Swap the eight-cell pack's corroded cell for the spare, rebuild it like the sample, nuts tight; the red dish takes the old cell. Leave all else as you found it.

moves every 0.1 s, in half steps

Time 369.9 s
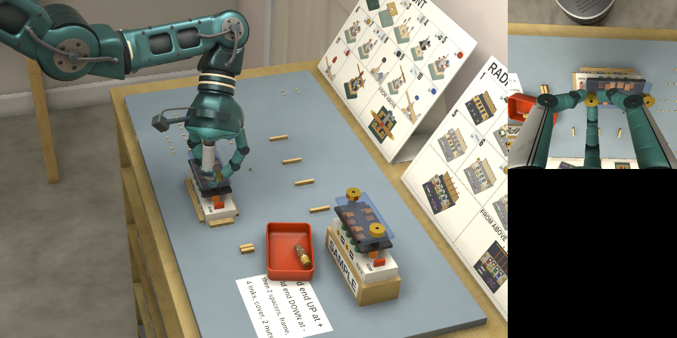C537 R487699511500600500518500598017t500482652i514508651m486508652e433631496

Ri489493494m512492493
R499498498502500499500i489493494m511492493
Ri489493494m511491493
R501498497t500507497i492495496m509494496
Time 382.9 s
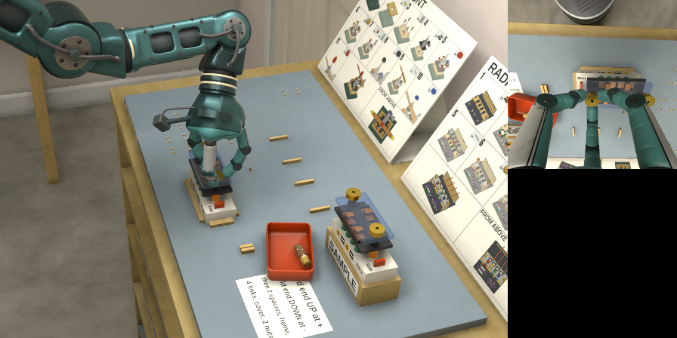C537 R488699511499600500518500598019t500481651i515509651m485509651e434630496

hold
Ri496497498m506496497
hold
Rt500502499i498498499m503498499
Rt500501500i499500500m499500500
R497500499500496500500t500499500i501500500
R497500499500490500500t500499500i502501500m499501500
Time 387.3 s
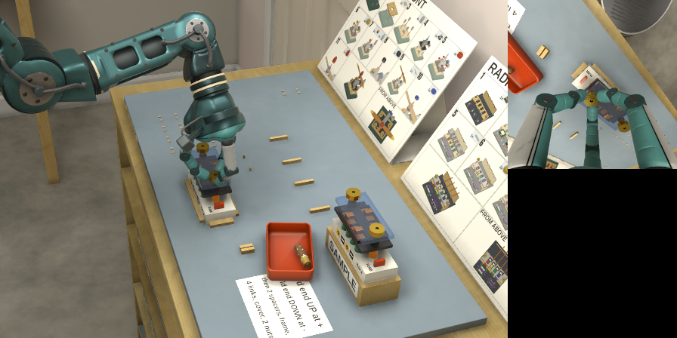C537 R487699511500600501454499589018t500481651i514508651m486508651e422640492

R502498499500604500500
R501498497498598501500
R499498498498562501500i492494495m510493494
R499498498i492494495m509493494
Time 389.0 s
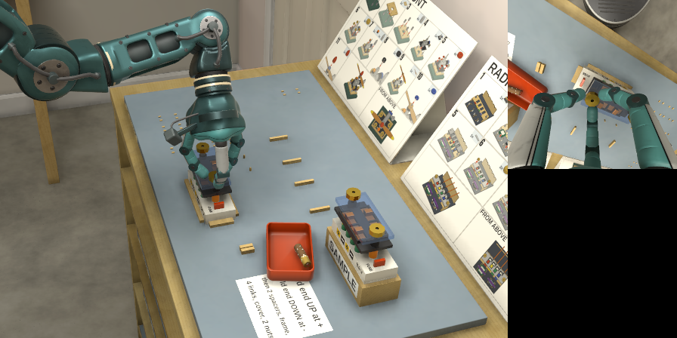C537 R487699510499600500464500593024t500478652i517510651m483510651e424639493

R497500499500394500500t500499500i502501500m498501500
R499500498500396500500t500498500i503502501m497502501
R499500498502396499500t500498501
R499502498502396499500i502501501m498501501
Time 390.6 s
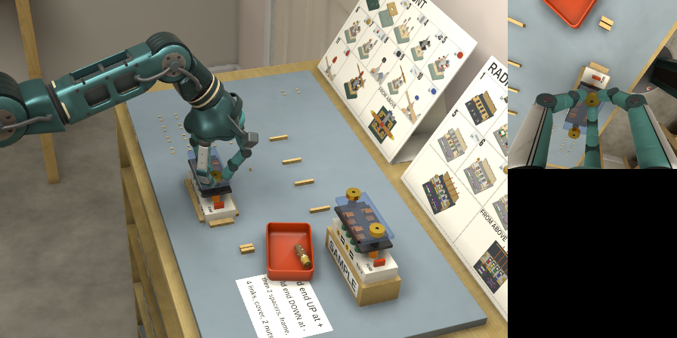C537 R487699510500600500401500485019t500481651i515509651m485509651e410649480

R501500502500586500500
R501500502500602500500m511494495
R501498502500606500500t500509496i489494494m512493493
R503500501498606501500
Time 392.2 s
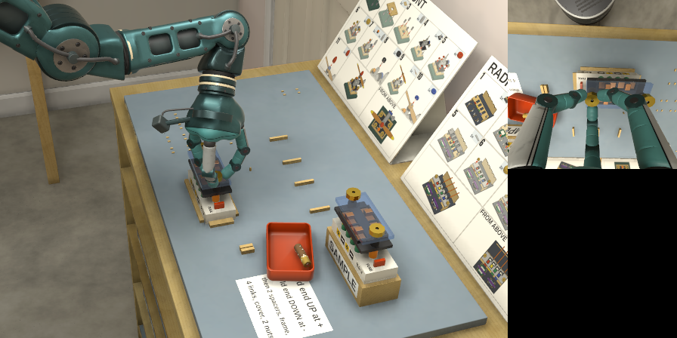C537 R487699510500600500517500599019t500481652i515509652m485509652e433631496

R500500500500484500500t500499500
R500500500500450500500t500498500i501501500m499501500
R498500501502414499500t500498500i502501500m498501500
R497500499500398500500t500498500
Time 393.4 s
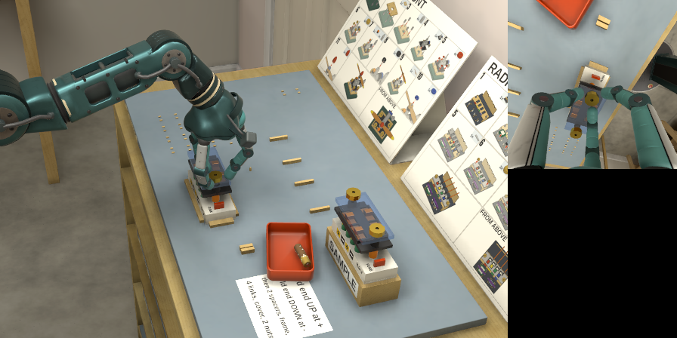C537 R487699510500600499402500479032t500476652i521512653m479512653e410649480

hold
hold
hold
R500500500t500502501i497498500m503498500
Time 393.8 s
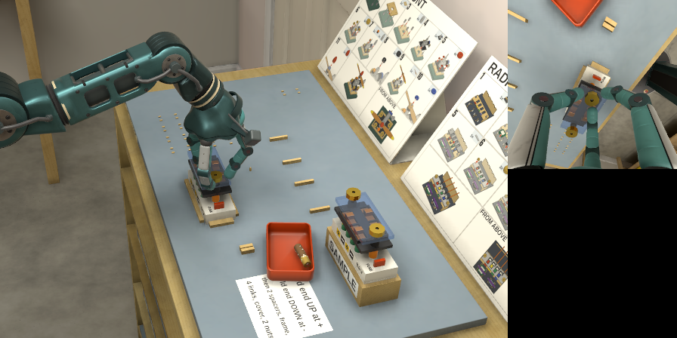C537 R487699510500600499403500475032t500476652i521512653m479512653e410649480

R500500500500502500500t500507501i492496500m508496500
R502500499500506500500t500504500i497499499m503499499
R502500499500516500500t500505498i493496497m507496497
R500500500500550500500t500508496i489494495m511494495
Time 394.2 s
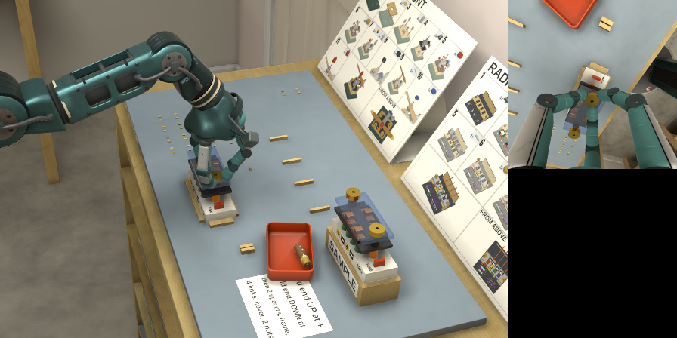C537 R487699510500600500401500485020t500481652i515509651m484509652e410649480

R499500503500586500500t500506498i492495497m509495497
R501498502500602500500t500506498i492496497m509495496
R503498501500606500500t500508497i491495496m510494495
R503500501500606500500t500509496i490494495m511493494
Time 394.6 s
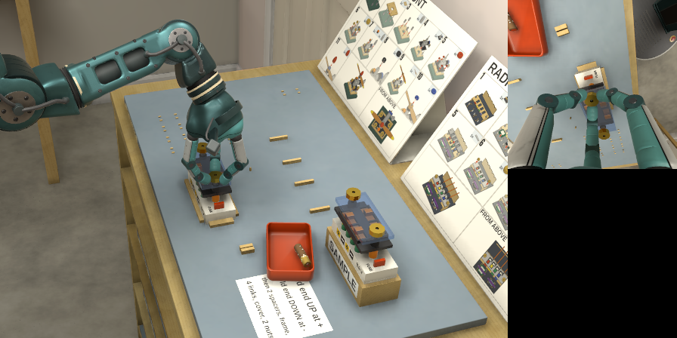C537 R487699510499600500417499556018t500482652i514508652m485509652e415646486

R503498501500606500500t500510496i489493494m513492493
R503498501498606501500t500510495i488493493m513492493
R503498501498606501500
R503498501500604500500m513492493
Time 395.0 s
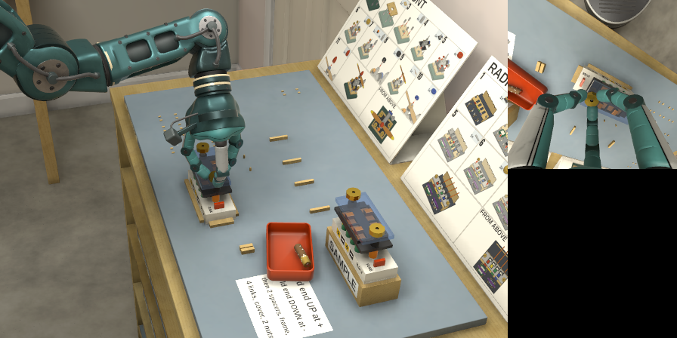C537 R487699510500600500481500598018t500482652i514508652m485508652e426638494

R503498501500598500500
R502498499500562500500
R502498499501522502500
R500498500501504502500
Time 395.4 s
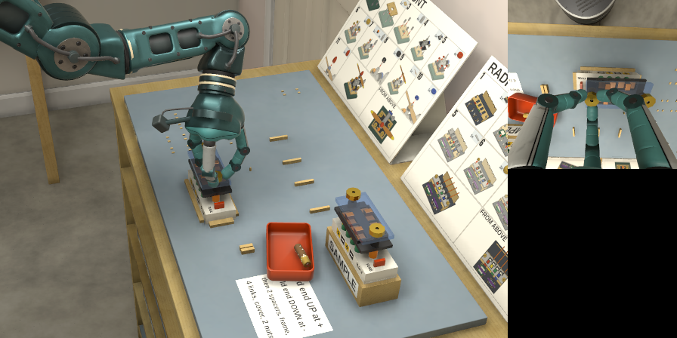C537 R487699510500600500518500598018t500482652i514508652m485508652e434630496

hold
Rt500508497i490494495m510493495
Rt500506497i492495496m508494495
Ri492495496m508494495
Rt500504499i496497498m504497498
R501498497500498500500t500501500i499500500m500500501
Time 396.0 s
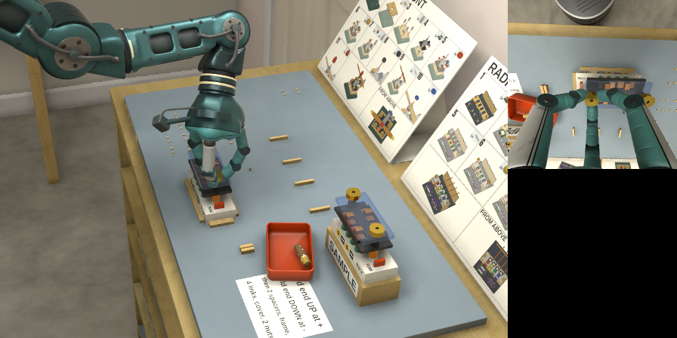C537 R487699511500600500518500598019t500481652i515508652m485509652e434630496

R499498498500496500500t500499500i501500500m499500500
R499500498502492499500i501501500m499501500
R500500500502468499500t500498499i501501499m498501499
R500500500500430500500t500497499i502501499
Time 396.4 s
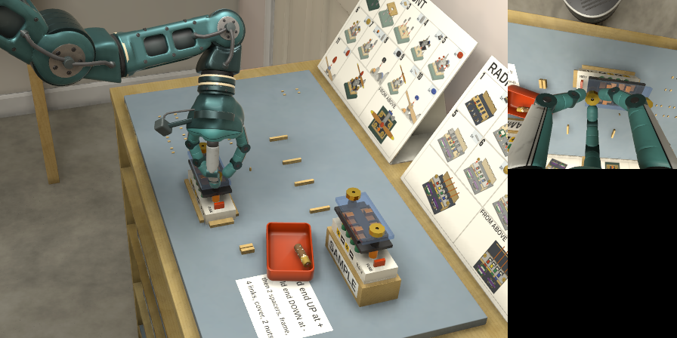C537 R488699510500600501500499600024t500479652i517510652m483510652e432632495

R497502499500404500500t500496500i502501499m497502500
R497500499500396500500t500498500i502501499
R497500499500394500500i502501500m497501500
R497500499500396500500i502501501
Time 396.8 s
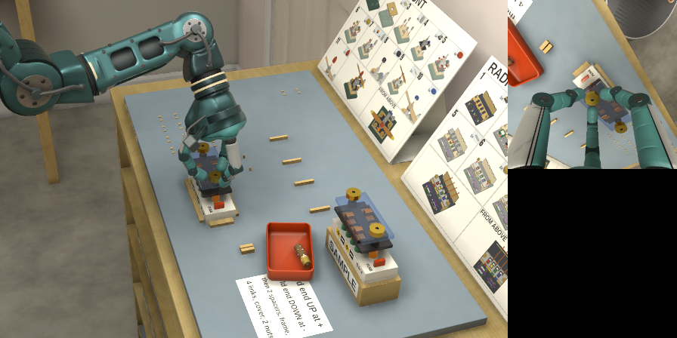C537 R487699510499600500430499572029t500477652i519511651m480511652e420642490

R497502497499396498500t500499501
R499502498499396498500
R499500498500396500500
R499500498500394500500
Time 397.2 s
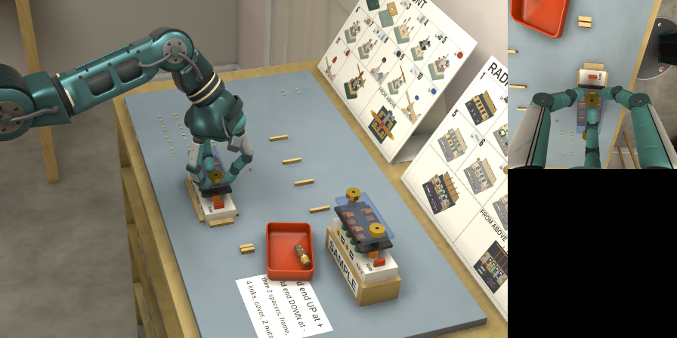C537 R487699510499600499400499502031t500476653i520512652m479512652e411648483

R499500498502418499500
R502500499502460499500
hold
R500500500i501500500
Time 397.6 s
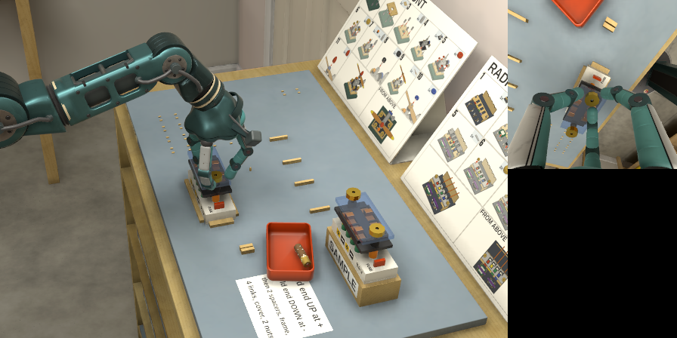C537 R487699510500600500403500475031t500476653i521512652m479512652e410649480

hold
Rt500506500i495497500m504498500
Rt500511500i491495500m509495500
R500500500500504500500t500503499i496498499m504498499
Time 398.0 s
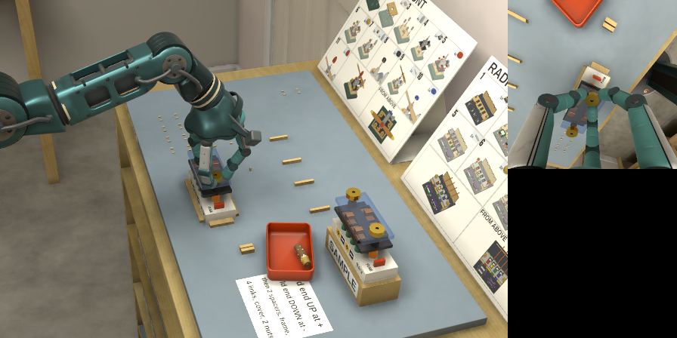C537 R487699510500600500403500475020t500481653i516509653m484509653e410649480

R500500500500510500500t500506497i493496496m507496496
R498500501500532500500t500509494i489494493m511494493
R500500500498568501500t500510495
R500498500498596501500
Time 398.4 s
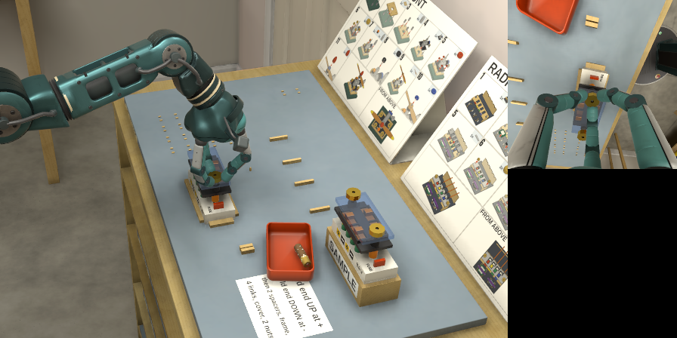C537 R487699510499600500401499511018t500483651i515508651m485509651e411649481

R501498502500604500500
R501498502499606498500
R503496501499606498500
R503496503500604500500
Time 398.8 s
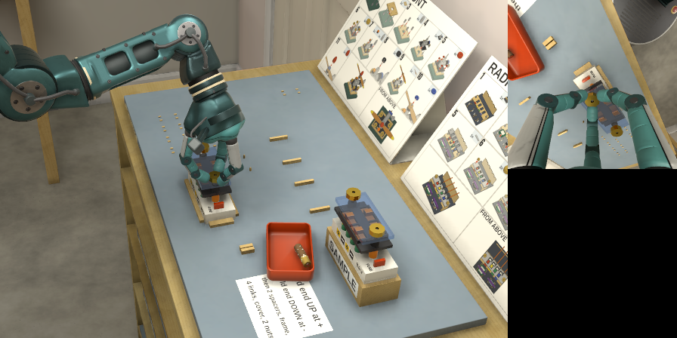C537 R487699510500600500437500578018t500483651i515508651m485509651e418644489

R503498503500604500500
R501498502500606500500
R501498502500606500500
R503496501500582500500
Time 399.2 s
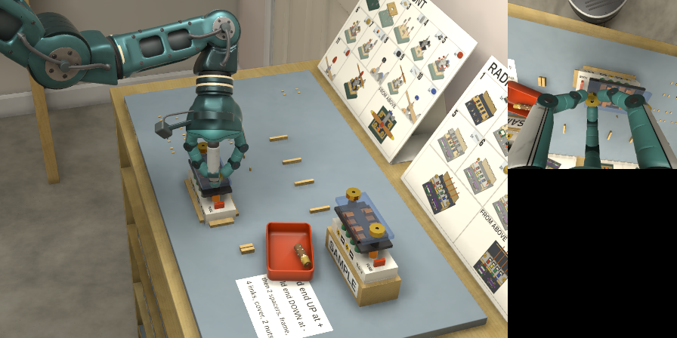C537 R487699510500600500509500600018t500483651i515508651m485509651e430634495

R502496499501540502500
hold
hold
R500496500500500500500
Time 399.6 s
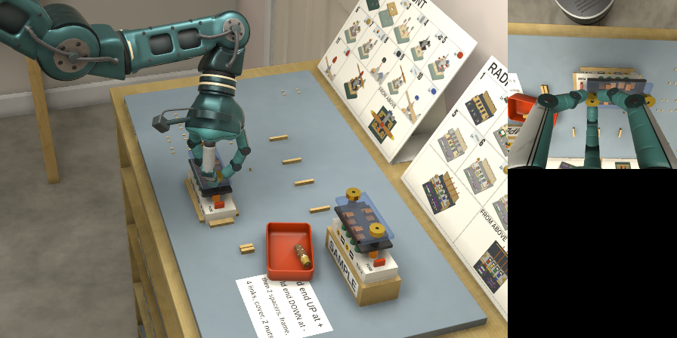C537 R487699510500600500518500598018t500483651i515508651m485509651e434630496

hold
Rt500504499i495497498m505497498
R500498500500498500500t500499500i499500500m501500500
R500498500500496500500i501500500m499500500
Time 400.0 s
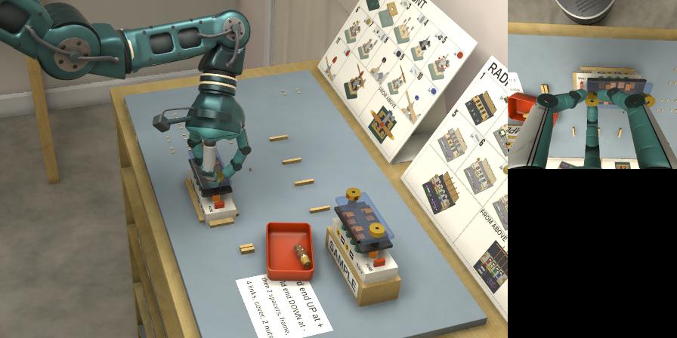C537 R487699510500600500518500598020t500481652i516509652m484509652e434630496

R499500498500492500500t500499499i501501499m499501499
R499500498502468499500t500499499i502501499m498501499
R498500501502430499500t500498500
R496502502500404500500
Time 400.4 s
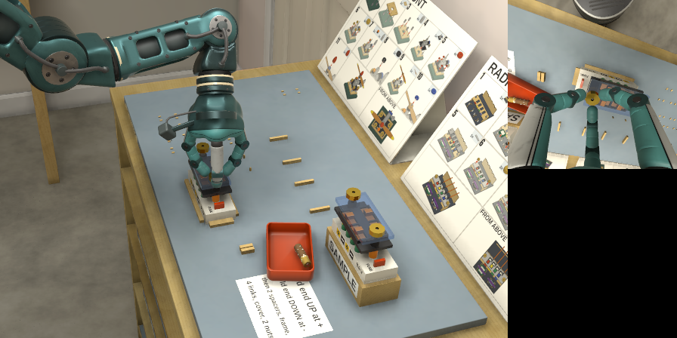C537 R487699510500600501482499598024t500479651i518510651m482510651e429635495

R497502499500396500500t500498500i501501500
R497500497500396500500t500498500i502501501m498501501
R497500497500396500500t500498501i502501502m497501502
R499500498499396498500t500498501i502501501
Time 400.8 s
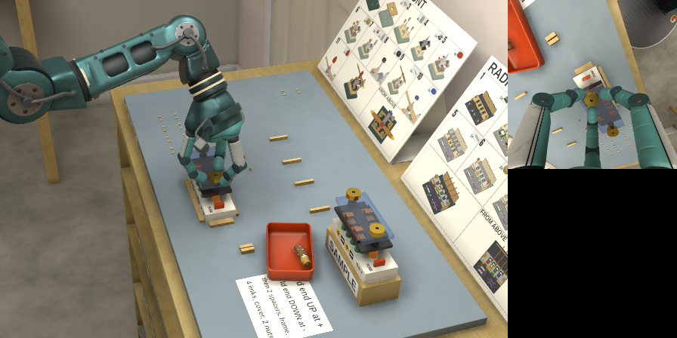C537 R487699510499600500418499557029t500477652i520511652m480511652e417644488

R499500498499394498500
R499502498500394500500i501501500
R499502498500396500500
R499500498502418499500
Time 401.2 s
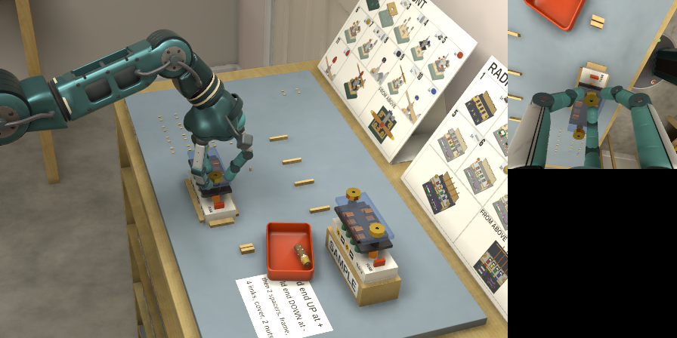C537 R487699510500600499401499485031t500476652i521512652m480512653e410649481

R502498499501460497500
hold
hold
hold
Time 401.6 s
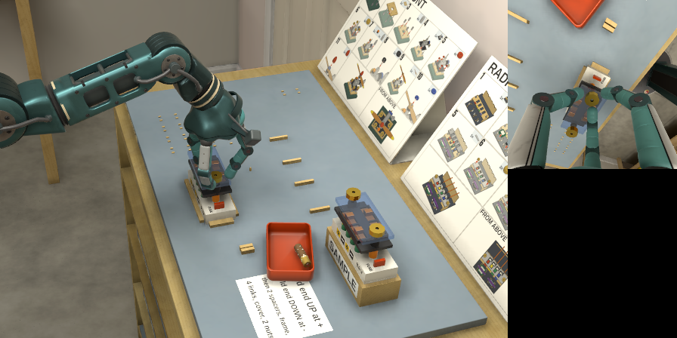C537 R487699510501600500403500475031t500476652i521512652m480512653e410649479

Rt500505500i496497500m505497500
R500502500501502502500t500511500i491495500m510494500
R500502500501506502500t500502499i497498499m504498498
R500502500500516500500t500507496i490494495m511494494
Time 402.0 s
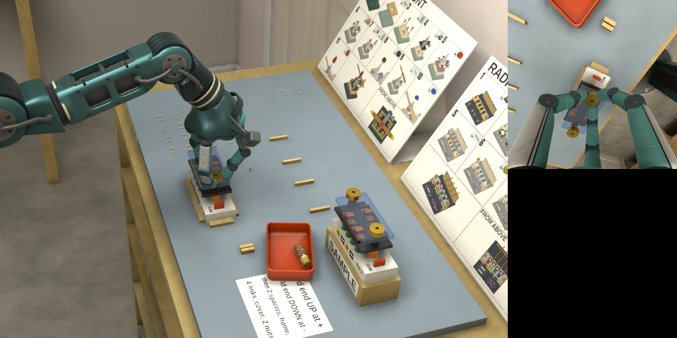C537 R487699510500600500402500479021t500481652i516509652m484509653e410649480

R500504500498550501500t500514492i483490489m519489488
R500500500498586501500t500518491i479488487m523487486
R500500500500602500500t500515493i484490490m519489489
R503500501500606500500t500512495i488493494m514491492
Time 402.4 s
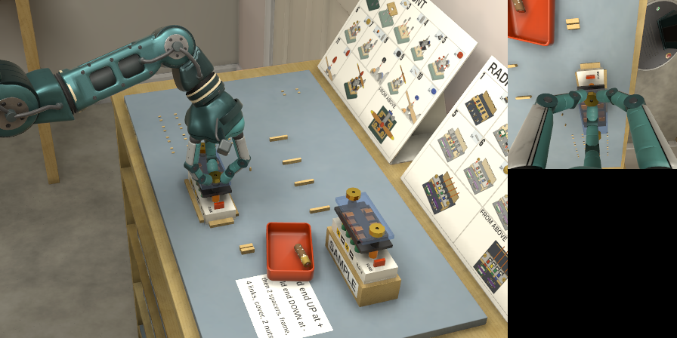C537 R487700510499600500408499539017t500482651i514508651m486508651e412647484

R503500501500606500500
R503500501498606501500m514491492
R503500501498606501500i488492493m514491492
R503500501500604500500m514491492
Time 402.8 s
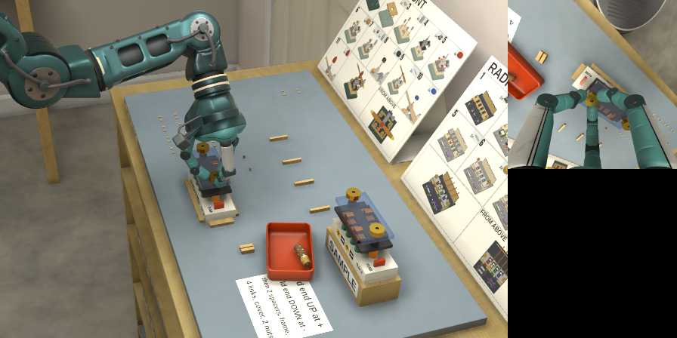C537 R487700510500600500463500593017t500482651i514508651m486508652e423640492

R502500499500604500500t500514493i485491491m516489490
R502498499500598500500t500513494i486491492m515490491
R502498499498564501500t500514493i484490490m517489489
Rt500512494i486491492m515490491
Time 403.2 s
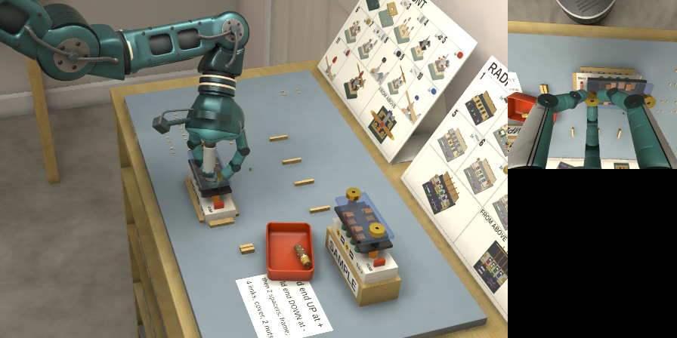C537 R487700510500600500518500598017t500482651i515508651m486508651e433631496

Rt500514493i484490490m517488489
Rt500516492i481488488m519487488
Rt500517491i480488487m520487486
Ri481488487m520487486
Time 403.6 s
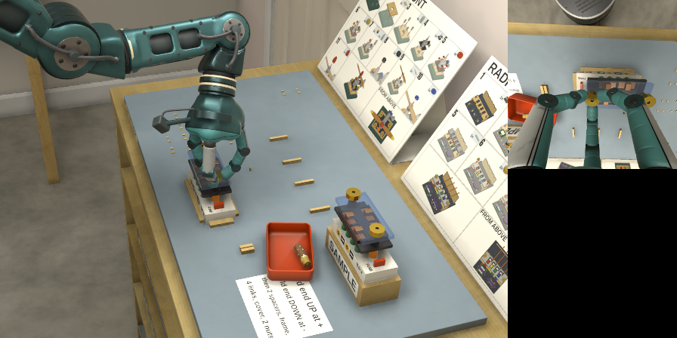C537 R487700510500600500518500598017t500483651i514508651m486508651e434630496

R503498501i481488487m520487486
Ri480487487m520487487
Ri481487487m519487487
Ri481487487m519487487
Ri481487487m519487487
Ri481487487m519486487
Rt500509496i490493494m510493494
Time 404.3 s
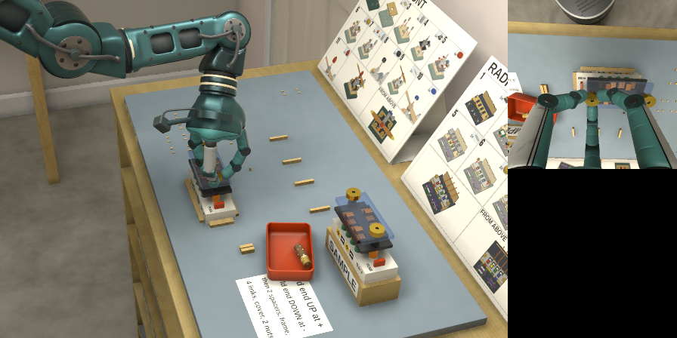C537 R488700510500600500518500598017t500483651i514508651m486508651e434630496

R500496500t500500501i499500500m501500500
R500494500502496499500t500499500i501500500m499500500
R500496500500492500500t500499500i501501500m499501500
R500498500500470500500t500499499m498501500
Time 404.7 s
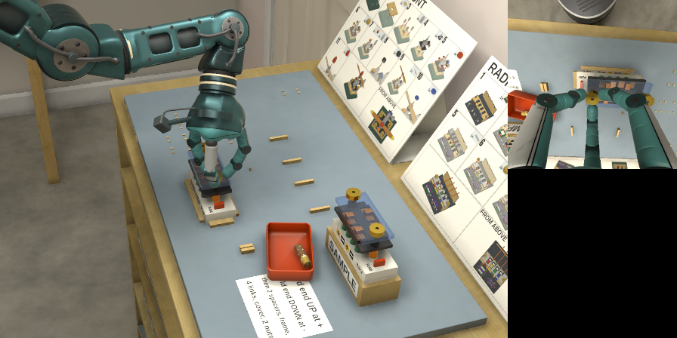C537 R488699510500600500512500599022t500480652i517510652m485509652e433631496

R500500500500432500500t500498499i501501499
R497502499500404500500t500497499i501501499m498501500
R497502497500396500500t500498499
R497500497500396500500t500501500
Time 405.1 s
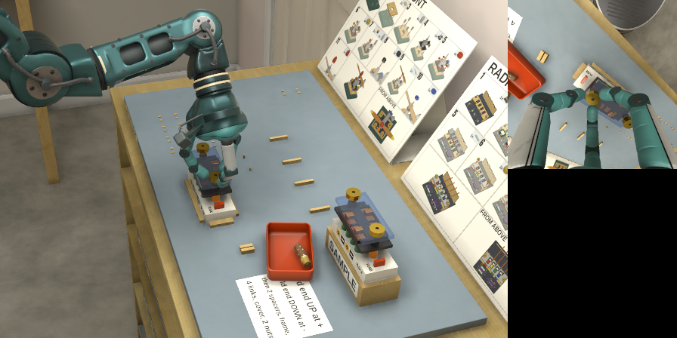C537 R488699510499600500446499584026t500478651i518511651m483510652e423640492

R497500499500394500500t500500501i501500500m498501500
R497500499500394500500t500499501i502501501m497502500
R499502498500396500500t500498501
R499502498502396499500i502501501m498501501
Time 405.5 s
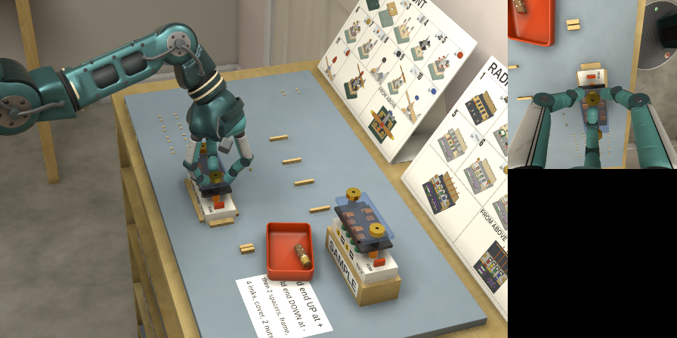C537 R487699510499600500402499522029t500477652i520511652m480512652e413647485

R499500498502396499500
R499498498501418497500t500499500
R501500497501460497500
R499502498500490500500
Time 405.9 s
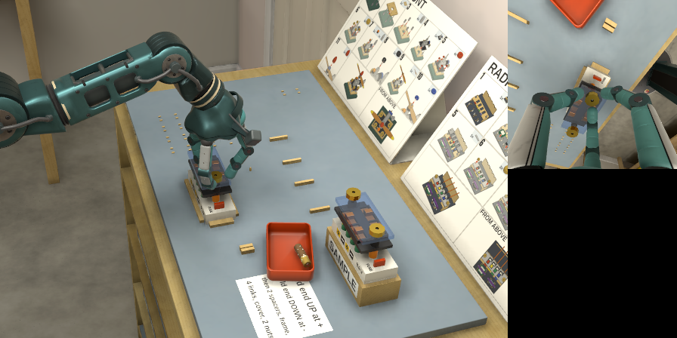C537 R487699510500600500403500475031t500476652i521512652m479512653e410649480

hold
hold
R500500500500500500500
Rt500502500i498499500m503498500
Rt500508500i493496500m508496500
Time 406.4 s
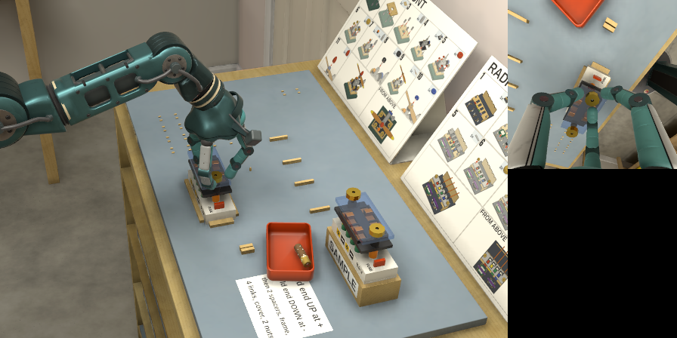C537 R487699510500600500403500475031t500476652i520512652m480512653e410649480

R500500500500502500500t500511500i490494500m510494500
R501502502500506500500t500504499i494496498m507496497
R501502502500516500500t500510495i487492492m515491491
R501504502500544500500t500516490i478488485m523487484
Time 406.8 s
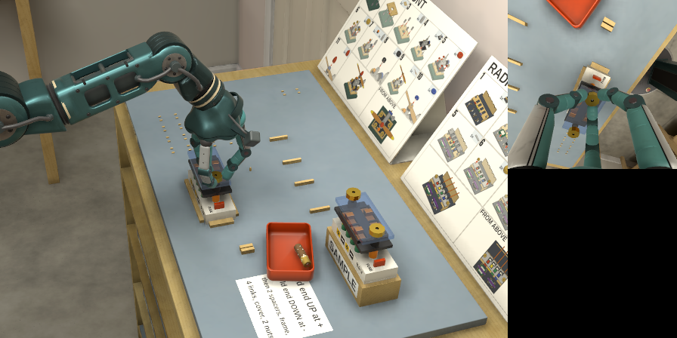C537 R487699510500600500402500481018t500482652i515509652m485509653e410649480

R501502502500572500500t500515492i481489488m520488487
R503500501500586500500t500512494i484491491m517490490
R503500503498590501500t500514492i482490489m519489488
R504500500498592501500t500517492i480489488m520488487
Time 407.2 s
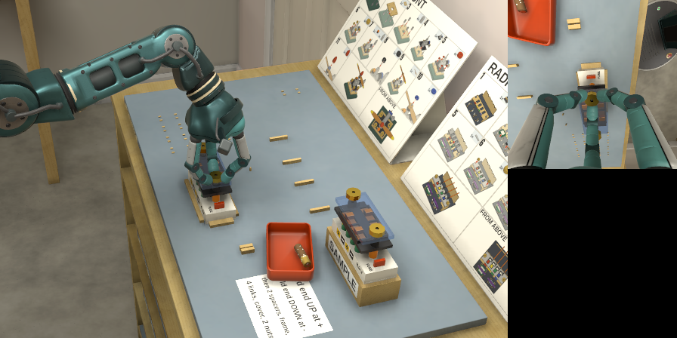C537 R487699510500600500407499538017t500482652i514508651m487508652e414647485

R504500500500586500500t500518491i479488487
R504498498500554500500i480488487m520488487
R504500498498520501500i480488487m520488487
R501500497
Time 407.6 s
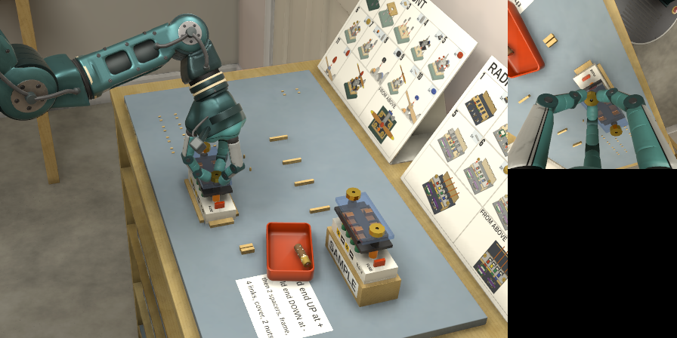C537 R488699511500600500429500571016t500482652i514508651m487508651e418643489

hold
hold
R501500497500526500500
R501500497500552500500
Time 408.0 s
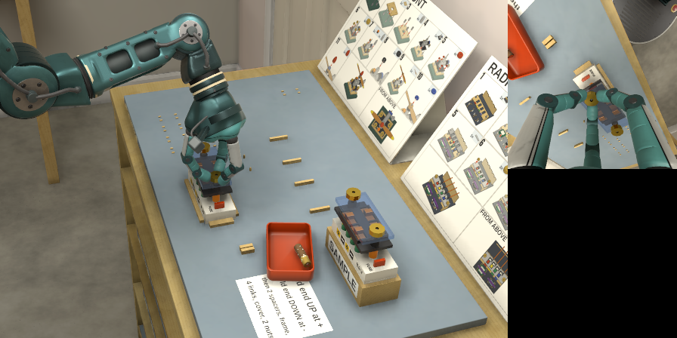C537 R487699511500600500434500576016t500482652i514508651m487508651e419643490

R504500498500562500500i481487488m520487487
R504500498500558500500i481487488m519487487
R503500497500538500500i481487487m519487487
R501500497501516502500t500518490i479486485m518487487
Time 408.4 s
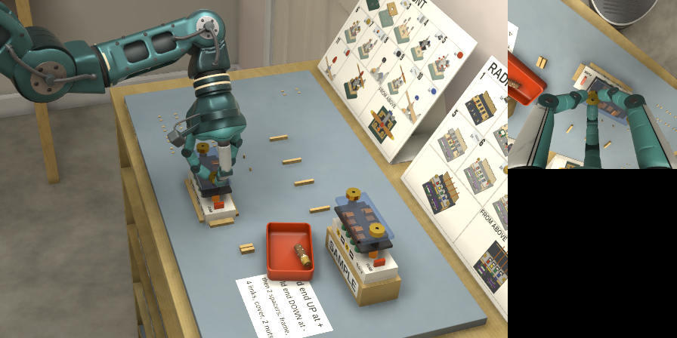C537 R488699510501600500467500594016t500484651i516509652m488507651e425638493

Rt500516491i478485485m518488488
Ri477485485m518488488
Ri477485485m518488488
Ri477484485m518488488
R498500501i477484485m518488488
Ri477484485m518489489
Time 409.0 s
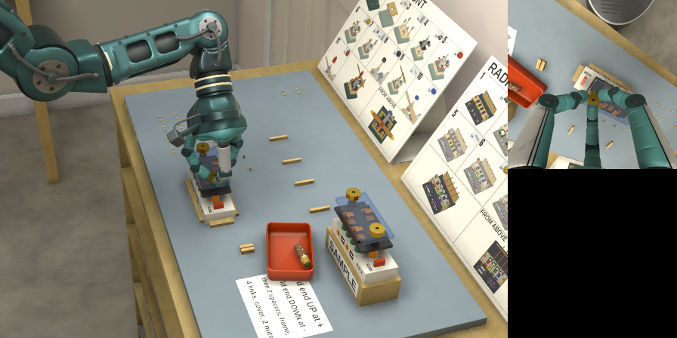C537 R488700510499600500468500595016t500484651i516509652m488507651e426638493

Ri477484485m518489489
R498500501i477484485m518489489
Ri477484485
Ri477484485
R498500501500514500500i477484485m518489489
R498500501500540500500i477484485
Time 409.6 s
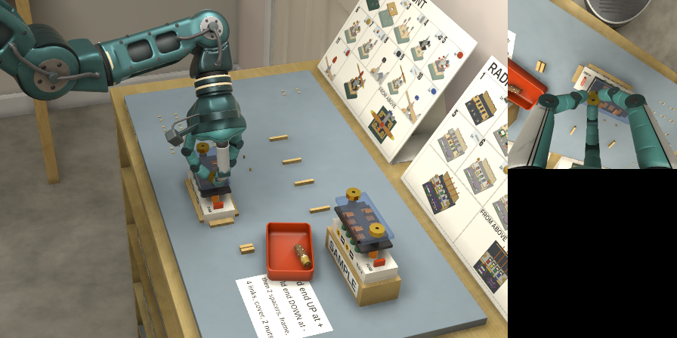C537 R488700510500600500475499597016t500484651i516509652m488507651e426637494

R498502501500558500500i477484485m518490489
R498502501500564500500i477483485
R498500501498552501500i477483484
R499500503498528501500i477483484
